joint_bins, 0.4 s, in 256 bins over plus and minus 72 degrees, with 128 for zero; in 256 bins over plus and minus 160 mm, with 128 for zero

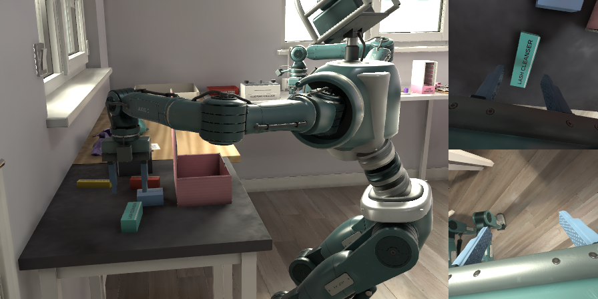R joints 30 110 -27 113 108 -87 13, 314 -475 144, 0 0 -100, 0 -100 0, 110. L joints 104 70 -103 89 95 -91 -43, 461 432 92, -1 0 -100, -89 -46 1, 60. Torso joints 253. Base. Camera -205 1312 480, 41 -87 -26, -91 -42 -1

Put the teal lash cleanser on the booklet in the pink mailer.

128 128 128 128 128 128 128 255 118 128 124 129 125 141 128 140 128 128 128 128
